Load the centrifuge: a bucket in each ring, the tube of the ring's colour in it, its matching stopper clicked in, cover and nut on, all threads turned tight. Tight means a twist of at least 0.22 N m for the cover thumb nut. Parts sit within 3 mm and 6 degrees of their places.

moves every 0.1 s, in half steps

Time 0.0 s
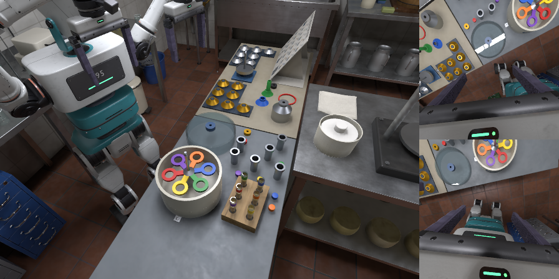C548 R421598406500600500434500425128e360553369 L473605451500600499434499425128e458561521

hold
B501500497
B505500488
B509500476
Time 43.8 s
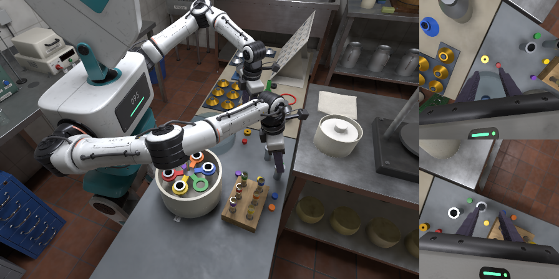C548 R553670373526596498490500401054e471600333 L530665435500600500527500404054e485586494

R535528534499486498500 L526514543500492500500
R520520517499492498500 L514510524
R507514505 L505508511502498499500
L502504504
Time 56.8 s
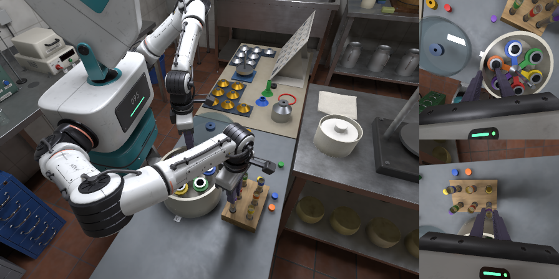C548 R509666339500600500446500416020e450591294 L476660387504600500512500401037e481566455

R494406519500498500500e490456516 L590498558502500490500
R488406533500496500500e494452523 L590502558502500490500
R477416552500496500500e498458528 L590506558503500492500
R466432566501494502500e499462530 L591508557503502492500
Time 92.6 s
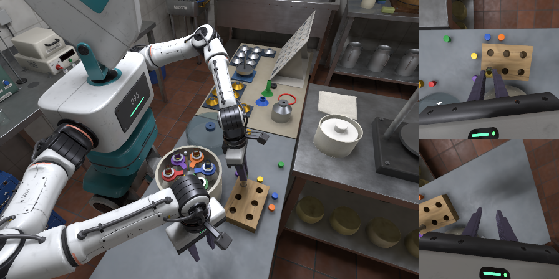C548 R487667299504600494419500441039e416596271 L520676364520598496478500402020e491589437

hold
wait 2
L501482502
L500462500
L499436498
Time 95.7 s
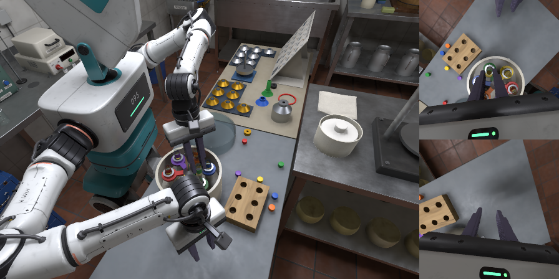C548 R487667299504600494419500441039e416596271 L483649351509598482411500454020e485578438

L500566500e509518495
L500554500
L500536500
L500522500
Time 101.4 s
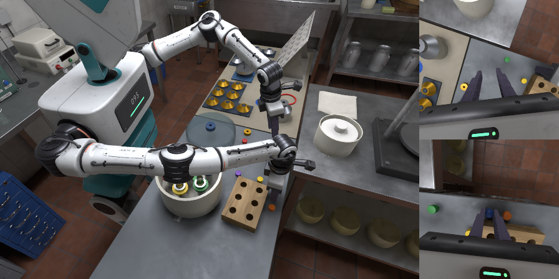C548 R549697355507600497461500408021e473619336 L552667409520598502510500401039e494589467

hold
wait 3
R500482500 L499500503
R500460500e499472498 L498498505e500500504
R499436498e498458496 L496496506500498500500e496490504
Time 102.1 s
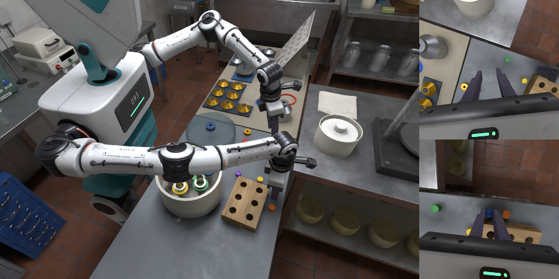C548 R549693355507600497461500408021e473616336 L552667409520598502510500401039e494589468

R496416502 L494496510
R492404502 L493496513500498500500
R489400501501500502500 L494498514
R487398500 L496498513500496500500
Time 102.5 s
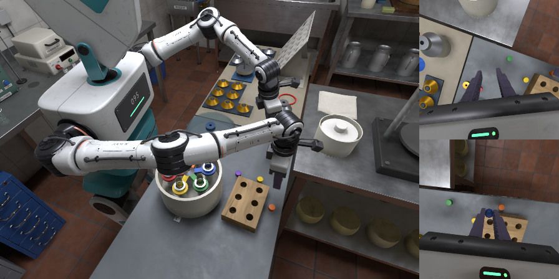C548 R548673356507600497461500408021e472605334 L551666412520598502512500401039e493587470

R482400505e487444497 L493496513
R474402506e483440493 L493496513
R467404505 L493498513500498500500
R457410508 L493498513
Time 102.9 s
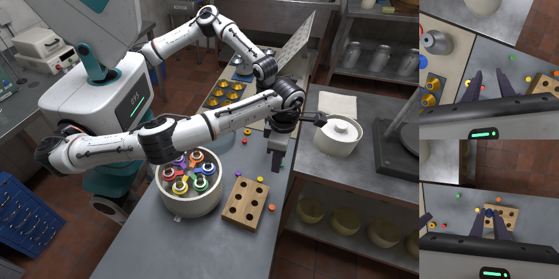C548 R542650357507600497461500408021e468592331 L549666415520598503514500401039e492586473

R445416512 L495498512500498500500
R430432513e464444455 L493498513
R416450516e458448447 L494498514500498500500
R406474518e458462443 L494498514
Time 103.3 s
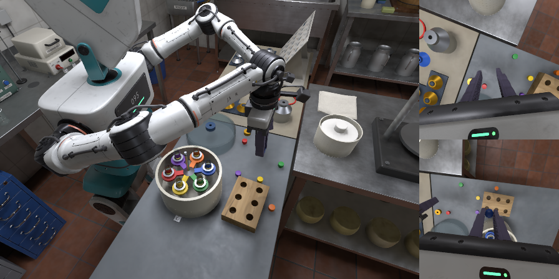C548 R527635360507600497461500408021e460580321 L548665417520598503515500401039e491585476

R403498520e460474444 L493500513500498500500
R403520520e465484448 L495502512
R404534519e470492454 L493504513501498502500
R413544519e477500463 L495504512
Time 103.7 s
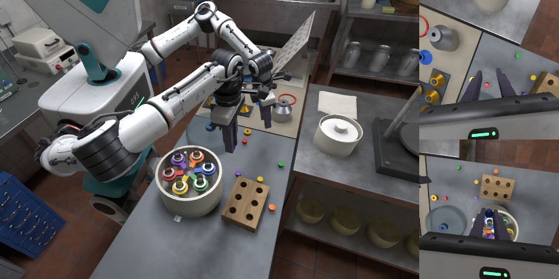C548 R505638364507600497461500408021e451575309 L546666420520598503517500401039e491585479

R423550516e483504471 L495506512500498500500
R439548513 L497508508
R456540511 L497506504500498500500
R476528505 L498504501
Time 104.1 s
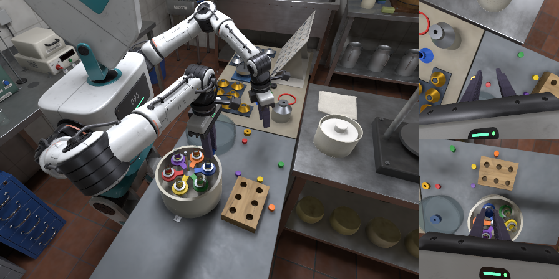C548 R492647367507600497461500408021e449576304 L545667422520598504518500402039e490585480

R490516503 L500502500
R496508502
hold
hold
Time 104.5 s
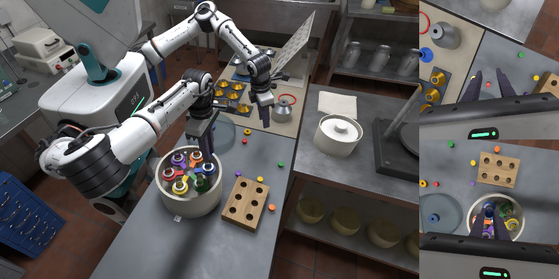C548 R490650367506600497461500408021e449577304 L545667422520598504518500402039e490585480

hold
R497510499
R493518499
R494520501
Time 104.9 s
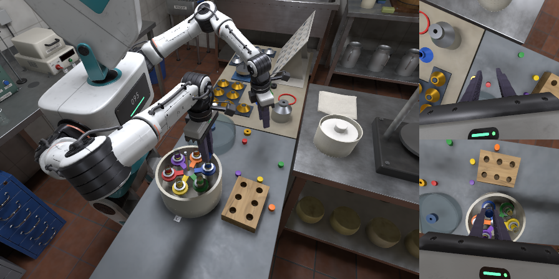C548 R489652367506600497461500408021e449577303 L545667422520598504518500402039e490585480

R498518501
R500520500
R498522501
R498528501
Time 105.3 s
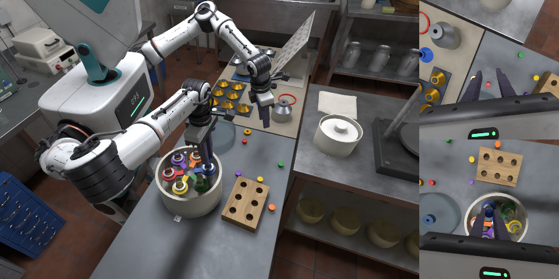C548 R489657367507600497461500408021e450579303 L545667422520598504518500402039e490585480

R500530500
R499530498
R499526498
R499514498e501500502
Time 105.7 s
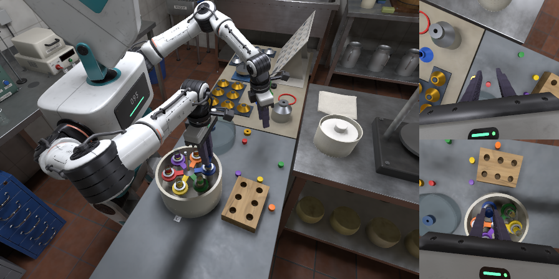C548 R489657367507600497461500408021e450580303 L545667422520598504518500402039e490585480

R499504498e496494502
R500500500e498498501
R498500501
hold
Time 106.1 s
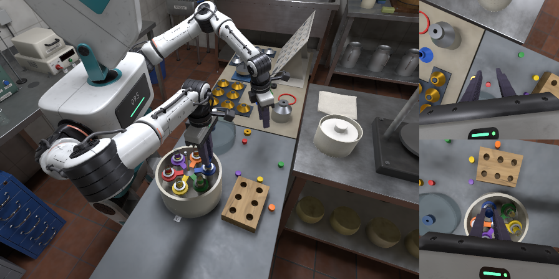C548 R489657367506600497461500408021e450579303 L545667422520598504518500402039e490585480

hold
R500500500500500500512
hold
hold
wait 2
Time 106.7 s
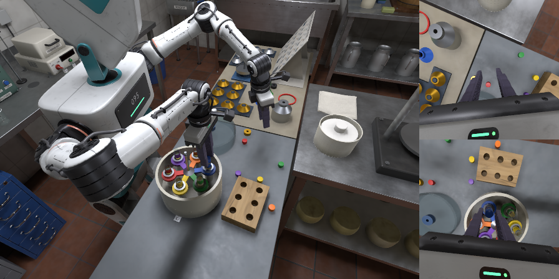C548 R489657367506600497461500408033e450579303 L545667422520598504518500402039e490585480

hold
hold
hold
R500484500 L504504491500502500500
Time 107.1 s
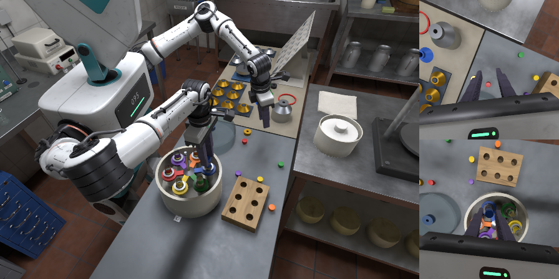C548 R489657367506600497461500408033e450579303 L545667422520598504518500402039e490585480

R499468494500502500506 L509506482500504500500
R499466467501508502500 L514510470500508500500
R497474437501516502500 L520514463500508500500
R495490415501520502500 L520518456500508500500
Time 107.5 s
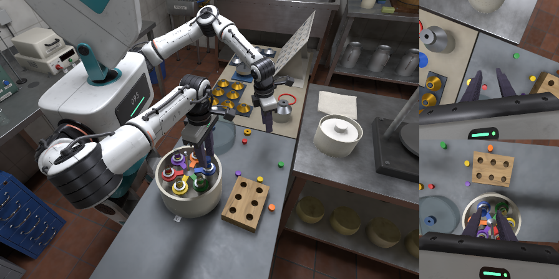C548 R489650360506600498455500411039e445578298 L548669416520598503513500401039e493588474

R493504407502522504500e452514441 L522520455499510498500
R493512405502522504500e450518445 L522522455499510498500
R493516407499520503500e452524448 L521522458500508500500
R493522407499518503500e453530452 L521524458500508500500
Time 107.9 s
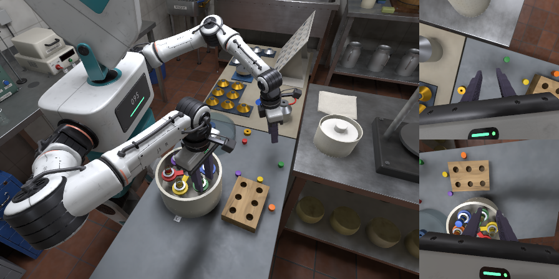C548 R487652339503600498441501419039e434582285 L553674406520598501507500400039e496593464

R495526406501518502500e453530456 L521526458499508498500
R495528406501520502500 L520530459499508498500
R494530409501520502500 L520530461499508498500
R495534415501520502500 L520532463500508500500
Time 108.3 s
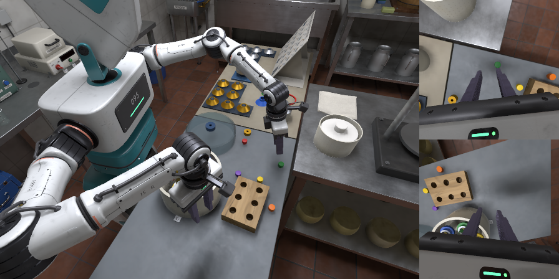C548 R486658319502600500430501429039e423590276 L558681397520598500500500400039e498599454

R494534422499518503500 L517532467500508500500
R494532436499516503500 L512528476499506498500
R496528453501512502500 L510522484499504498500
R500518473500508500500 L504516491
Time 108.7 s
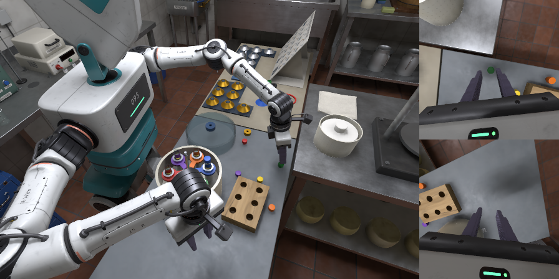C548 R485665305500600500422500437039e417597271 L560686392520598499496500400039e498606447

R501512488e495500498 L503510496
Re498494501
hold
hold
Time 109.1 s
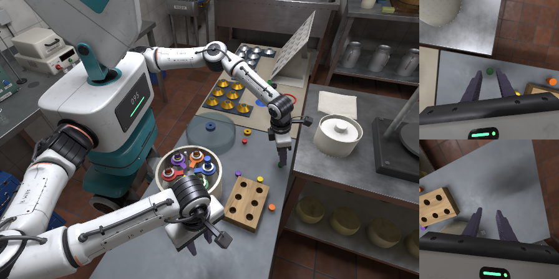C548 R485667303500600500421500439039e417596271 L561688391520598499495500400039e498607446

hold
R500500500 L499514498e499500494
L499530498
L499536498
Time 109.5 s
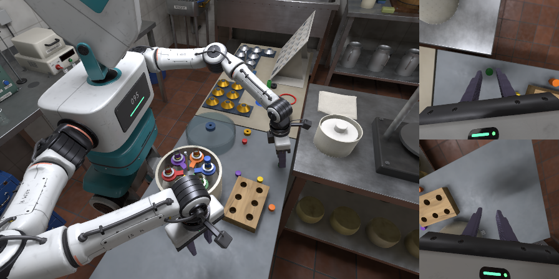C548 R485667303500600500421500439039e417596271 L561692390520598499495500400039e498608445

L500534500
L499524498
L499516498
hold
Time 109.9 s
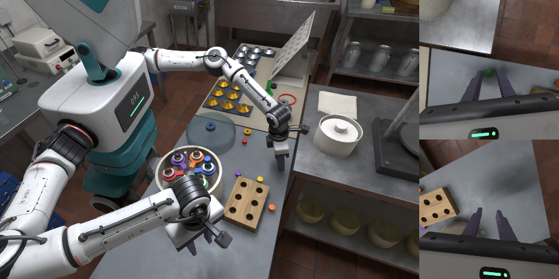C548 R485667303500600500421500439039e417596271 L561697390520598499495500400039e498611445

hold
hold
L500500500500500500471
hold
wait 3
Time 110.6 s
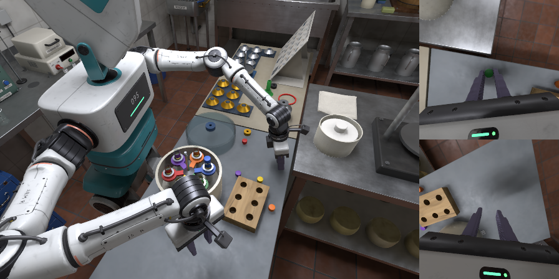C548 R485667303500600500421500439039e417596271 L561697390520598499495500400022e498611445

hold
hold
hold
L496482497500502500500
L488464495500506500500
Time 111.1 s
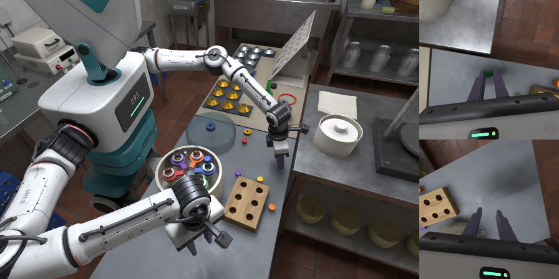C548 R485667303500600500421500439039e417596271 L560695390520598499494500400021e498610445

L470448486500512500500
L450438476500518500500e494442519
L435434468500524500500
L428436464501524502500
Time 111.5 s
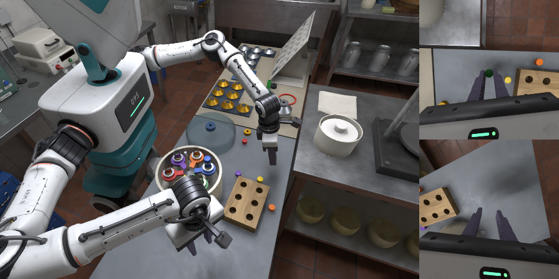C548 R485667303500600500421500439039e417596271 L548681384521598495479500402021e497599450

L425440462501524502500
L422442461501524502500
L419444460501524502500
L419446460499524503500e483458493
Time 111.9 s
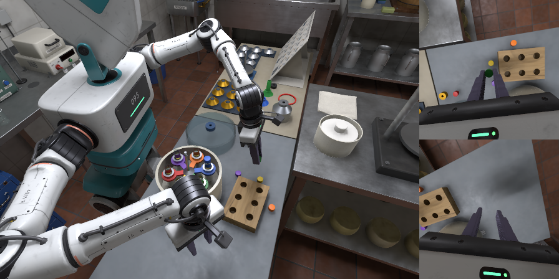C548 R485667303500600500421500439039e417596271 L530668375519598492461500408021e494589451

L418450458498524501500
L416452457500524500500
L413456456501524502500
L413458456501526502500
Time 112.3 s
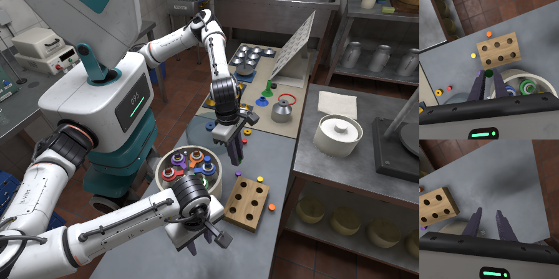C548 R485667303500600500421500439039e417596271 L511658366517598489445500417021e490581448

L415460456498526501500e481474476
L413464456499526503500e479476472
L413470456501528502500e480482470
L418478458500528500500e482488469
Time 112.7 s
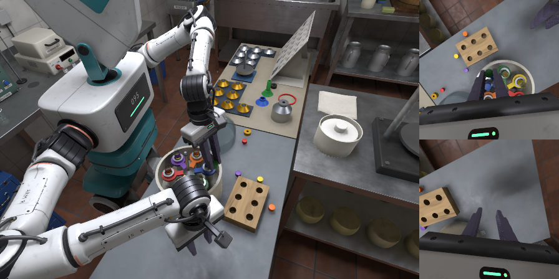C548 R485667303500600500421500439039e417596271 L492650356514598486428500430021e485576442

L434486466498524501500
L452494475498518501500
L472500485500510500500
L487504493500506500500
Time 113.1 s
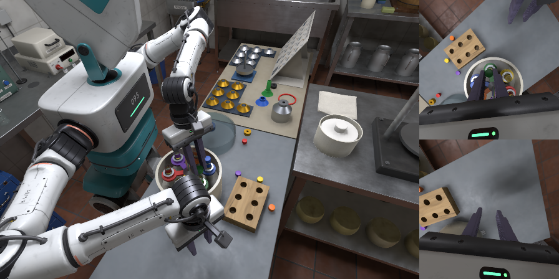C548 R485667303500600500421500439039e417596271 L483649352513598484421500439021e483575437

hold
L500502500
hold
hold
L500512500
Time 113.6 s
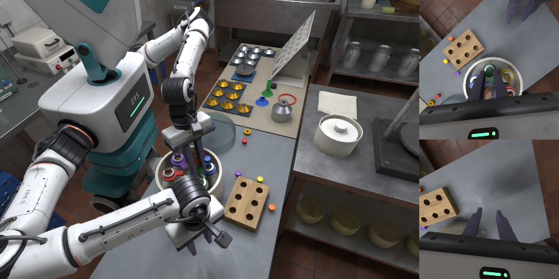C548 R485667303500600500421500439039e417596271 L483649351512598483420500440021e483576437

L499522503
L498524501
L500520500
L500520500
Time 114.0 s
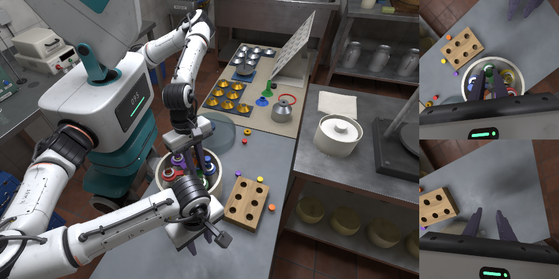C548 R485667303500600500421500439039e417596271 L482654351512598483420500440021e484578436

L500522500
L500526500e503506496
L500528500e503506496
L499532503e502508495
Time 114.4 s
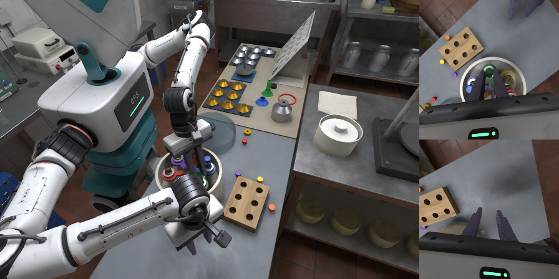C548 R485667303500600500421500439039e417596271 L482657351513597482420500440021e485578436

L499528503
L499516503
L499504503
L499502503
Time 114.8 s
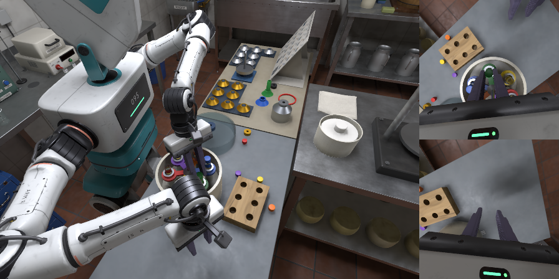C548 R485667303500600500421500439039e417597271 L483657351513598482420500440021e485578437

hold
L498500501
hold
L500502500501500502512
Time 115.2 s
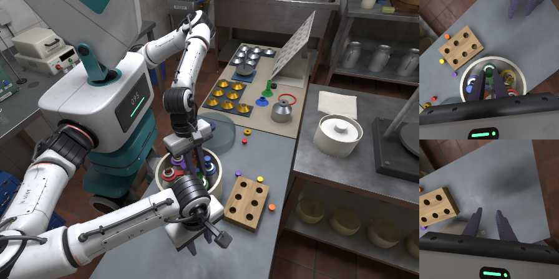C548 R485667303500600500421500439039e417596271 L482657351512598483420500440021e485578436

hold
hold
hold
hold
hold
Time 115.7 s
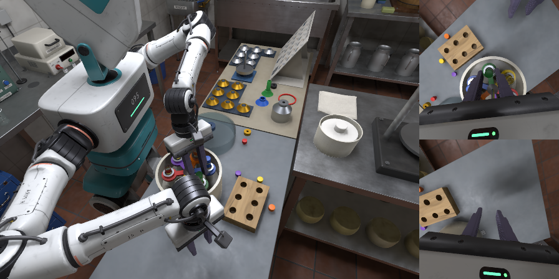C548 R485667303500600500421500439039e417596271 L482657351512598483420499440033e485578436

R507502510500506500500 L500482500
R515502521500512500500 L502462504500498500506
R528502537500520500500 L511454521503488501500
R540504554500526500500 L519456542504478503500
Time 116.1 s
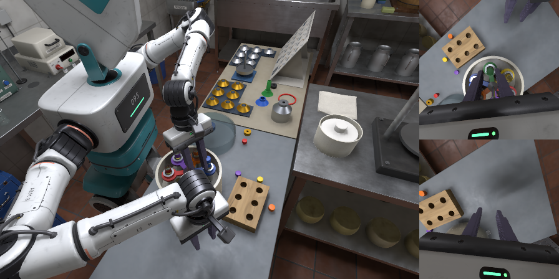C548 R488667307500600500416500446039e422595273 L483650353512598485423500437033e484576438

R550506569500530500500e568478537 L530470563504472503500e498476550
R556508575500532500500e573478546 L534486581504468504500e502480562
R557510577500532500500e573484551 L538498588505464506500e507490568
R558510576502530499500e570490554 L540506592505464506500e508496570
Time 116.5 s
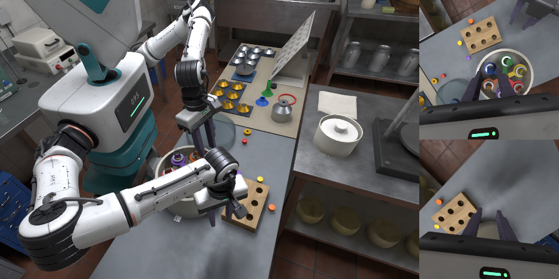C548 R500669323499600499405499468039e438591284 L491646370512599490440499420039e485572451

R558512576501530497500 L541514594505466506500e507502572
R557512577499530498500 L541518594504466507500e506506573
R557514577502530499500 L540520592503466505500
R557516577502528499500 L538524593504466504500
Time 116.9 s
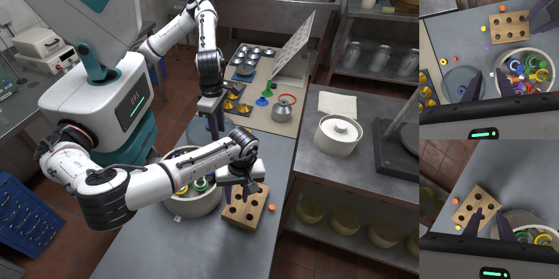C548 R513672340499600500400499491039e453590298 L500650391509599495464499407039e486573468

R557518577499528498500 L539528590504468507500
R556520575499530498500 L539530590504468507500e496518567
R558522574501530497500 L539534590503466505500e491518563
R557526572501530497500 L537536587503466505500e490522561
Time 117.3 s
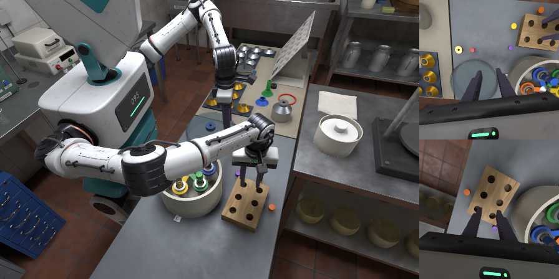C548 R526676357499600500401499514039e465595316 L508657411505600499489499401039e485578484

R552530568501530497500 L535538583501468506500e492526555
R547536562499530498500 L533536575501470506500
R537536546499524498500 L523530555502474504500
R523534529501516497500 L516524537502480504500
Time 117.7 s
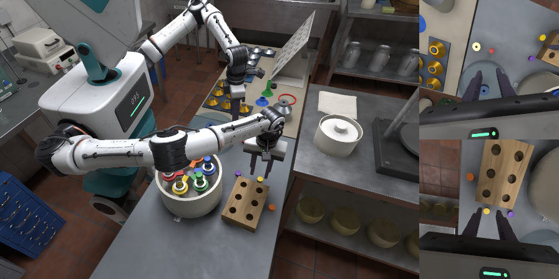C548 R536684371499600500406499535039e472604335 L515665428500600500512500401039e484583494

R513524512501508497500 L508516521501488502500
R506516504 L505512509
R503508501500500500500
hold
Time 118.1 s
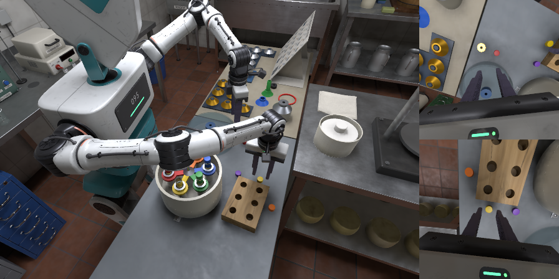C548 R538688373500600500408500539039e472608338 L517667430499600500517500402039e484585496

hold
hold
R500514500
R498530501
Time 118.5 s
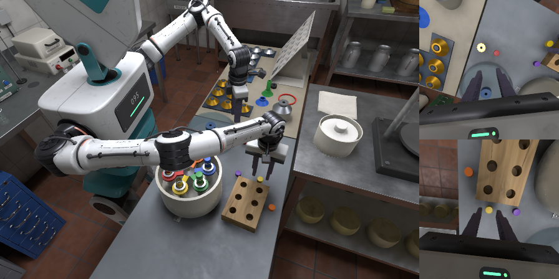C548 R537690373500600500408500539039e473608338 L517667430500600500517500401039e484585496

R498538501 L500500500
R500536500e501512506
R500526500e501506506
R501514502e499504503
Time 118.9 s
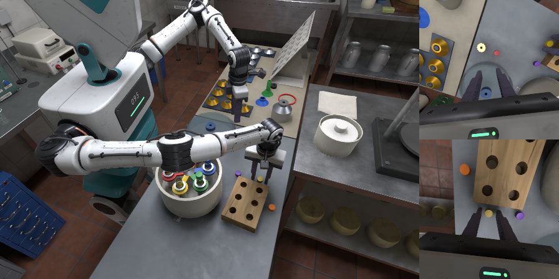C548 R537697373500600500408500539039e473612339 L517667430500600500517500401039e483585496

Re499506498
hold
hold
hold
R500500500500500500471
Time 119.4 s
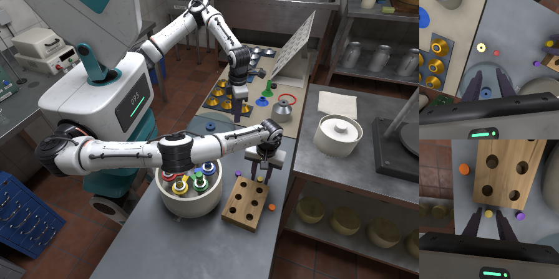C548 R537697373500600500408500539039e473612339 L517667430500600500517500401039e483585496

hold
hold
hold
hold
hold
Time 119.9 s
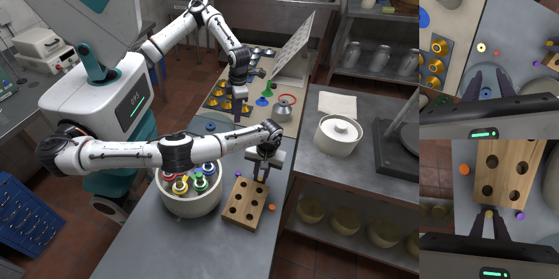C548 R537697373500600500408500539021e473612339 L517667430500600500517500401039e483585496

R500482500
R499460498
R496434497
R492414497500496500500
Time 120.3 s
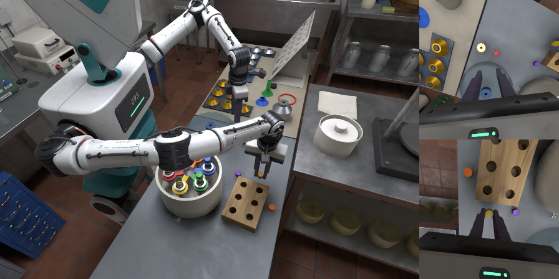C548 R537686373500600500408500538021e472608337 L517667430500600500517500401039e483585496

R487402496500492500500e488436486 L499502494500506500500
R479398493501488502500 L499502485500512500500
R468400489499484503500 L501504470500522500500
R458406483500480500500 L501508457500530500500
